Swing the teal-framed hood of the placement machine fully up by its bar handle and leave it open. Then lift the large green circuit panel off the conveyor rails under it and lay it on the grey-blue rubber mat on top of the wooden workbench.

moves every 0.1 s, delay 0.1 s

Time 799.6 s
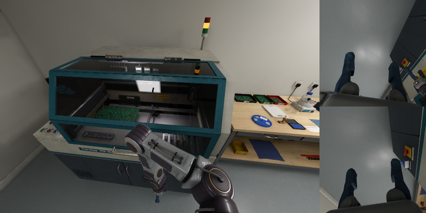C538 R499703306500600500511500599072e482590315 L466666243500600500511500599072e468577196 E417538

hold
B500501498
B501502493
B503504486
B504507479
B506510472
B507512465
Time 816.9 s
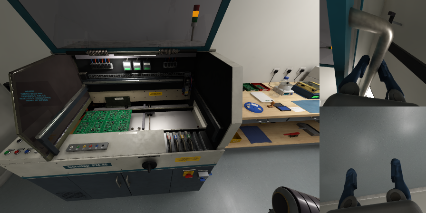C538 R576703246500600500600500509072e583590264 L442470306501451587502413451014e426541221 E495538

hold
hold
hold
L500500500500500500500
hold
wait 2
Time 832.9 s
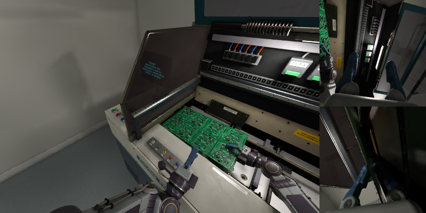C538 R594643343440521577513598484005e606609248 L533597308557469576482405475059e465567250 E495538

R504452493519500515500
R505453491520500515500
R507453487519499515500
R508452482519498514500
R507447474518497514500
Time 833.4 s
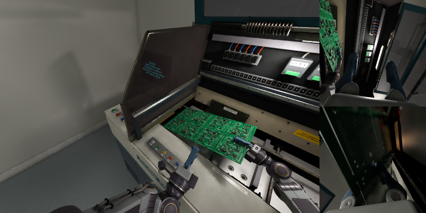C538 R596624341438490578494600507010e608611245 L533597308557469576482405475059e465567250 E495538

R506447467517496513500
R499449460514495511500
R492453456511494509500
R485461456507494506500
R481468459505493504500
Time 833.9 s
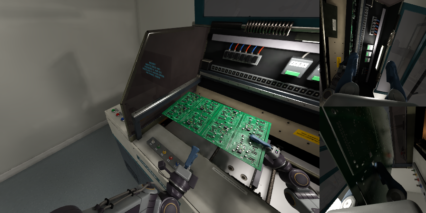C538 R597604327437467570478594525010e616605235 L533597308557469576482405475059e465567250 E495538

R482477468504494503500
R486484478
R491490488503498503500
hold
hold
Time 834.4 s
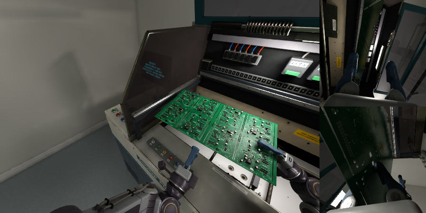C538 R591595315433464565474593525010e622600222 L533597308557469576482405475059e465567250 E495538

hold
R499497500503500503500
R500497500504500504500
hold
hold
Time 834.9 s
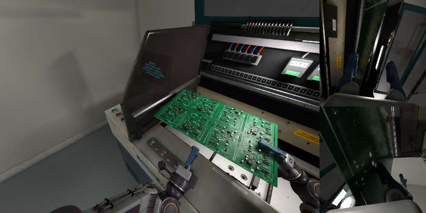C538 R591595314433462564473593526010e622600222 L533597308557469576482405475059e465567250 E495538

R499498500
hold
R499497500503500503500 L502499503501500500496
L506497507503500500500
L513494514504500500485
L519492522505500500500e502520509
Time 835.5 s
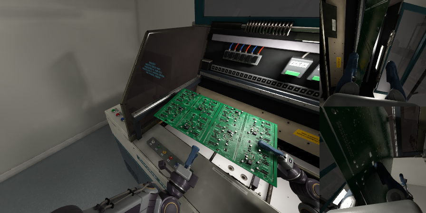C538 R591595314434462564472592527010e622600222 L534597309557468576482405474058e465568250 E495538

L523493527505500501483e502527511
L523495529
L519497526502500501493
L515499520
L509500514e503515503
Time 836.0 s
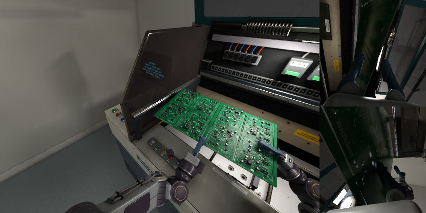C538 R591595314434462564472592526010e622600222 L542595319557464574482407468032e467577254 E495538

R500498500503500503500 L505500508
hold
hold
L500500500500500500468
R499497500
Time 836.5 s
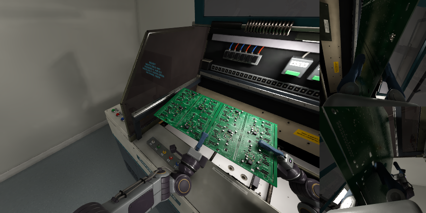C538 R591595314434461564472592527010e622600223 L545594322557464574482407468032e468581254 E495538

hold
hold
hold
L500500501
hold
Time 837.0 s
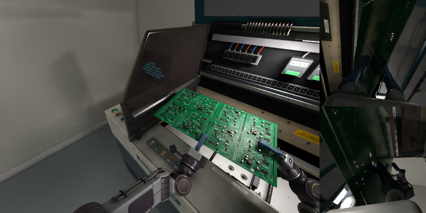C538 R591594314434461564472592527010e622600223 L545594322557464574482407468010e468581254 E495538

hold
hold
hold
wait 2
R500498500500500500536
hold
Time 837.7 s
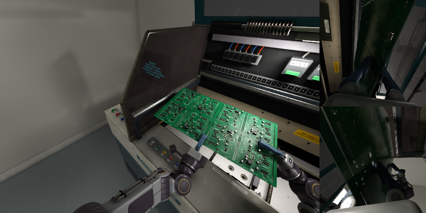C538 R591594314434461564472592527010e622600223 L545594322557464574483407468002e468581254 E495538

hold
R499500500 L500498500
hold
L500497501502500498500
hold
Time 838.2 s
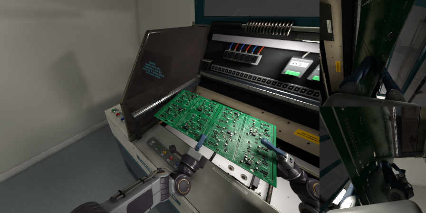C538 R591594314434461564472592527037e622600222 L545595322558466574484406470002e468580254 E495538

hold
R502500499
R505500497
R511501492500500500506
R517502487
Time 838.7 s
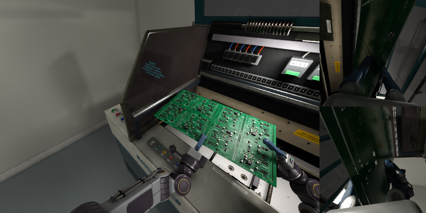C538 R591594314434461564472592527046e622600222 L545595322558466574483406470002e468580254 E495538

R523502483500500500510
R527502480
R527503478500500500509 L498498498
R525503475499501499500 L493498493
R516501472498503498500 L484499484501500498500
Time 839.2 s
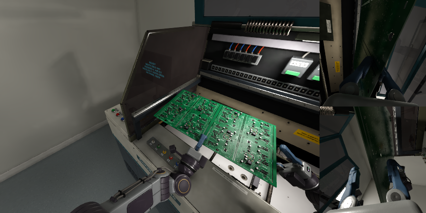C538 R600595307434461564472592527059e623600217 L545595322558466574483406470002e467580254 E495538

R502499469496505497500e504492450 L474501473500500498500
R489497466494507495500e501486439 L464502465499500498500
R481497464493508494500e496481437 L459503460498501499500e491471490
R480497467494507494500e493480446 L461502464499500499500e497478491
R484497474495506495500 L469501473499499498500e502489494
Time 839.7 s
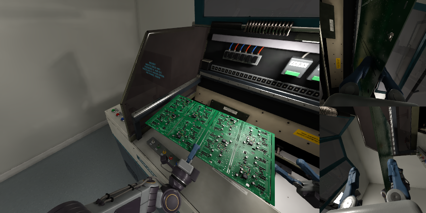C538 R601595294438468571478595523060e624597197 L534596310558468575483405473002e462570252 E495538

R488498482496504496500 L477500481e509495496
R492498487497503497500 L483500486500500498500e504504501
R492498488498503497500 L488505484498501499500e469529518
R493498488498503498500 L486502486500500499500e436556528
R492499488498503498500 L483497488e434559523
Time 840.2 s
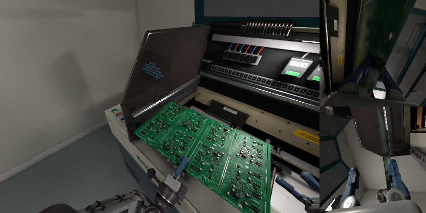C538 R596594285441476577485597519060e622591184 L524598300558471576483404476002e460568252 E495538

R493499490497502498500 L482492491e453544512
R496499493 L488494494
hold
hold
L500498501502500498500
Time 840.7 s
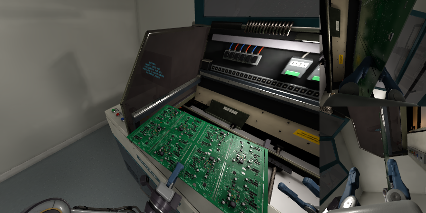C538 R594594281443480580488598516060e619588179 L518598295558471576483404477002e441583258 E495538

hold
hold
L501498501
B497501500
B490501500
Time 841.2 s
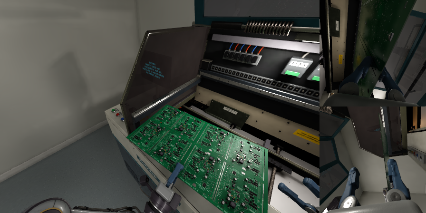C538 R594594281443480580488598516060e619588179 L518598295557471576482404477002e441583258 E495538

B482502500
B474503500
B466504499
B459505499
R500500499 B452505499
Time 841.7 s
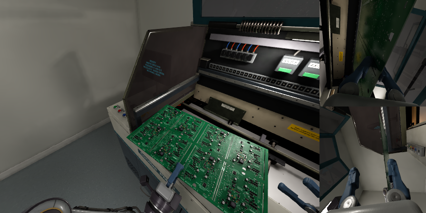C538 R594594281443480580488598517060e619588181 L518598295557471576482404476002e442583260 E495538

B446506500
B441507500
B437507500
B433507499
B430508499
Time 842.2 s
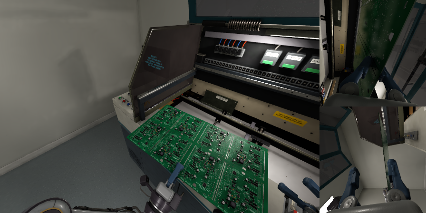C538 R594594281443480580488598516060e619588182 L518598295557471576482404476002e442583261 E495538

B428509499
B428509500
B428508500
B429508499
B430508499
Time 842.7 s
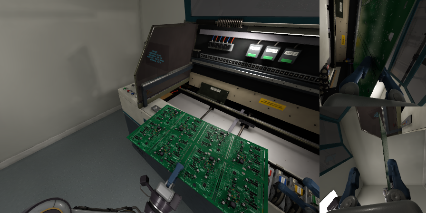C538 R594594281443480580488598516060e619588183 L518598295557471576482404477002e442583261 E495538

B433508499
B437507500
B442506499
B447506499
B453505500
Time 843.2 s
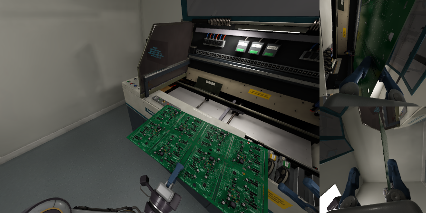C538 R594594281443480580488598516060e619588182 L518598295557471576482404477002e441583261 E495538

B459505500
B467504500
B475503500
B483502500
B490501500
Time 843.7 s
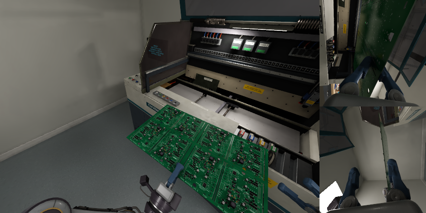C538 R594594281443480580488598516060e619588180 L518598295557471576482404477002e442583259 E495538

B496499499
B495495497
B490490495
B483485493
B476480491
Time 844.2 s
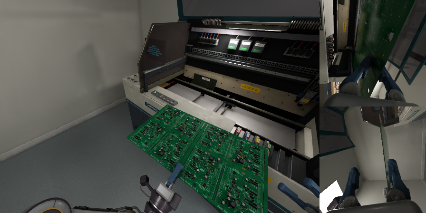C538 R594594281443480580488598517060e619588180 L518598295557471576482404476002e441583258 E495538

B471475488
B466470486
B462466484
B457462483
B454460481
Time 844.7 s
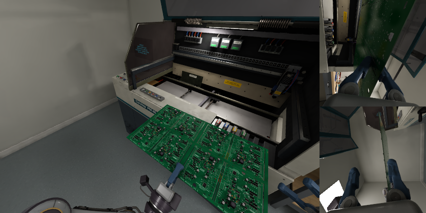C538 R594594281443480580488598517060e617588182 L518598295557471576482404476002e439583259 E495538

B451457480
B448455479
B446453478
B445453477
B445452477
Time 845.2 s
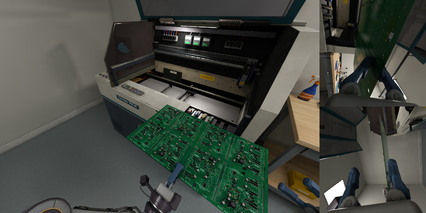C538 R594594281443480580488598516060e617588183 L518598295557471576482404477002e438583260 E495538

B445452477
B446453478
B447454478
B449456479
B452458480
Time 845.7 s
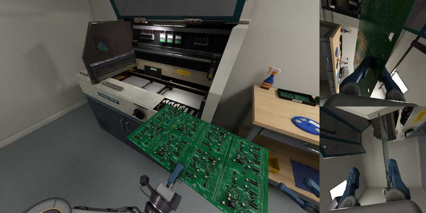C538 R594594281443480580488598516060e617588182 L518598295557471576482404477002e438583260 E495538

B455461482
B459464483
B464468485
B469472487
B474477489
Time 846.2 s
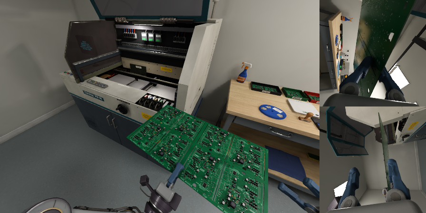C538 R594594281443480580488598516060e618588181 L519598295557471576482404477002e439583259 E495538

B479482491
B485487494
B491491496
hold
B500498499
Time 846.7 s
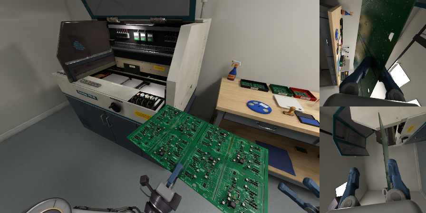C538 R594594281443480580488598516060e619588179 L518598295557471576482404477002e441583258 E495538

B502496498
B504491496
B506486495
B507483493
B508480491
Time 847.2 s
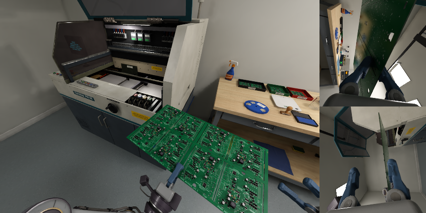C538 R594594281443480580488598516060e618588179 L518598295557471576482404477002e440583257 E495538

B510476490
B511472489
B513469487
B514466486
B516463485
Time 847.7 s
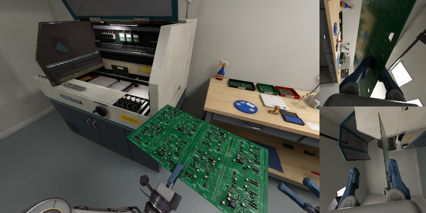C538 R594594281443480580488598516060e618588179 L518598295557471576482404477002e439583256 E495538

B517460483
B518457482
B519454481
B520451480
B521448478
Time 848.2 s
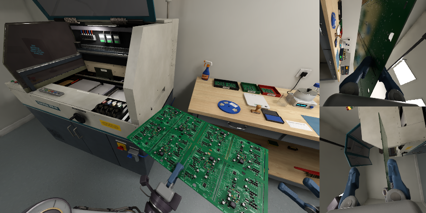C538 R594594281443480580488598516060e617588178 L518598295558471576482404477002e439583256 E495538

B522445477
B523443476
B524441476
B525439475
B526437474
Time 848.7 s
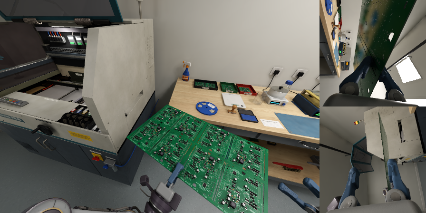C538 R594594281443480580488598516060e616588178 L518598295558471576482404477002e438583255 E495538

B526435473
B527433472
B527432472
B528431471
B528430471
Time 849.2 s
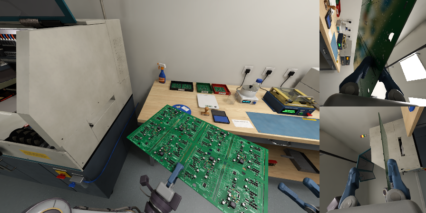C538 R594594281443480580488598517060e616588178 L518598295558471576482404477002e437583255 E495538

B529429470
B529428470
B529428470
B529428470
B529428470
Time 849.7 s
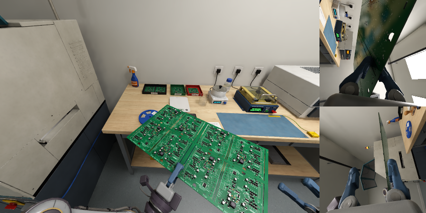C538 R594594281443480580488598517060e616588178 L518598295558471576482404477002e437583255 E495538

B529427470
B529427470
B529428470
B529429471
B528430471
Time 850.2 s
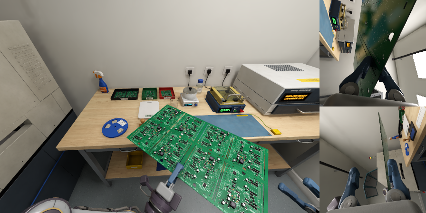C538 R594594281443480580488598516060e616588178 L518598295557471576482404477002e437583255 E495538

B527431472
B527432472
B527434472
B526436473
B526437474
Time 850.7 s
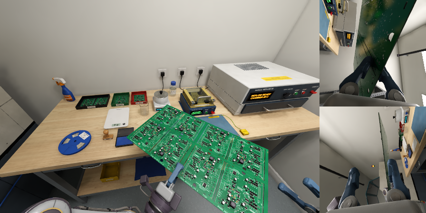C538 R594594281443480580488598517060e616588178 L518598295557471576482404477002e438583255 E495538

B525439475
B524441475
B523443476
B522446478
B521448479
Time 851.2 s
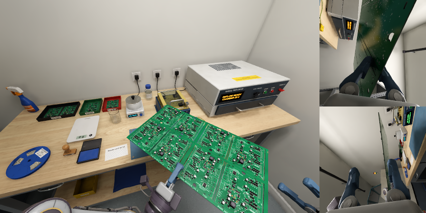C538 R594594281443480580488598516060e617588178 L518598295557471576482404477002e438583256 E495538

B520451480
B519454480
B518457482
B517460483
B516463485
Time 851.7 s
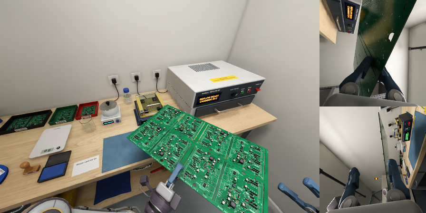C538 R594594281443480580488598516060e617588178 L518598295557471576482404477002e439583256 E495538

B514466486
B513470487
B511473489
B510477490
B508480492
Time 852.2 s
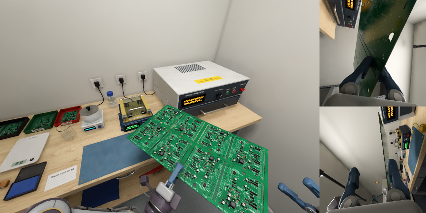C538 R594594281443480580488598516060e618588179 L518598295557471576482404477002e440583257 E495538

B507484493
B505487495
B504491496
B502495498
hold
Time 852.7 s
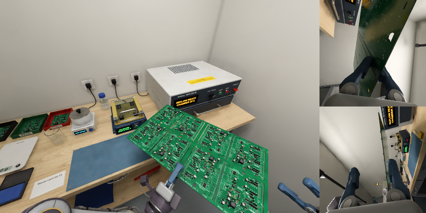C538 R594594281443480580488598516060e619588179 L518598295557471576482404477002e441583257 E495538

hold
hold
hold
L497502501500498500500
L492506501500495500500e495520503
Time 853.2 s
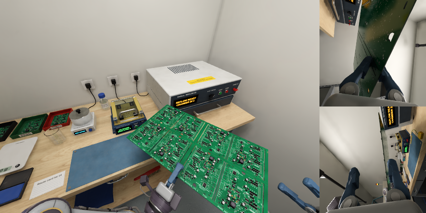C538 R594594281443480580488598516060e619588179 L518598295557471576482404477002e441583258 E495538

L483513501501491499500e482554504
L475518501502487498500e474587498
L466524502502483498500e472610484
L461527503502479499500e479610471
L457528504503478499500e488600459
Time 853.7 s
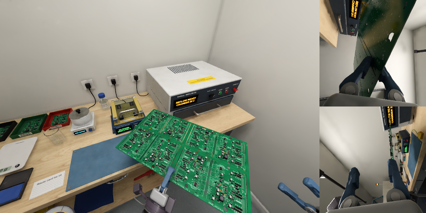C538 R594594281443480580488598516060e619588179 L510605295544472586487404475002e435606257 E495538

L457529503503477499500e496584454
L457530502502477499500e501569452
L458530501502477499500e505557453
L459530501502478500500e507546455
L460529500502478500500e508538457
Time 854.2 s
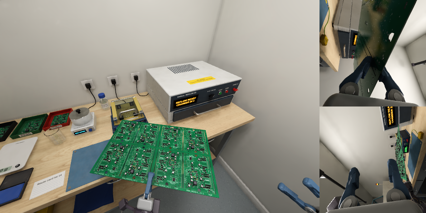C538 R594594281443480580488598516060e619588179 L492618296512471595496404471002e433641239 E495538

L460529500502479500500e510531459
L461529500502479500500e511526462
L461529500503479500500e513521466
L461530502503479500500e515518469
L462534505503481500500e518515470
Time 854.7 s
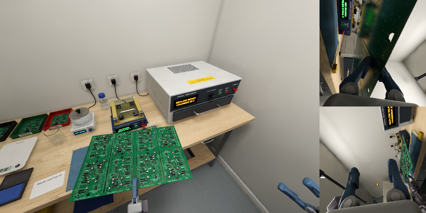C538 R594594281443480580488598516060e619588179 L474630296481470593507405471002e437654222 E495538

L465537509502483500500e521513472
L471538514502488500500e522509477
L479538518501493500500e521506485
L486537521e518502495
L490534522
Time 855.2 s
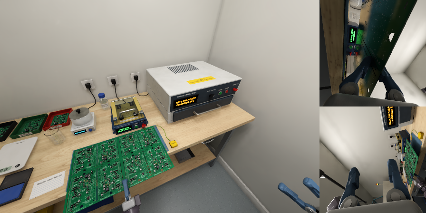C538 R594594281443480580488598516060e619588179 L461646301462469587513405472002e446660212 E495538

L492526522
L494518521
L495510517
L498504512
L499500507
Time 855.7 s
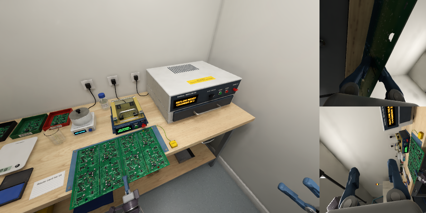C538 R594594281443480580488598516060e619588179 L457657309462470587512405473002e450659214 E495538

L500498503
hold
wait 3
L499496501
hold
L499496501
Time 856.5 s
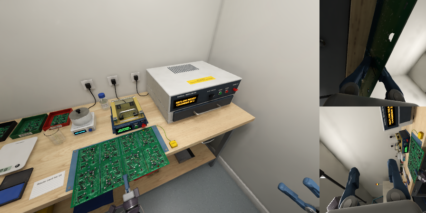C538 R594594281443480580488598516060e619588179 L457657310462470588512404473002e451658216 E495538

hold
hold
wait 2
L500500500504500502500
L500502500
L500503500
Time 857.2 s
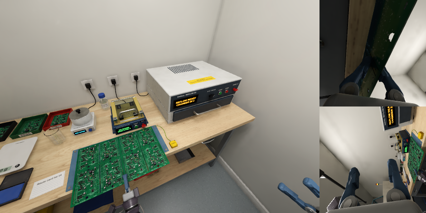C538 R594594281443480580488598516060e619588179 L457657310462469587512405472002e451658216 E495538

L500503501
L499503501
L499503501
L499503500
L499503500
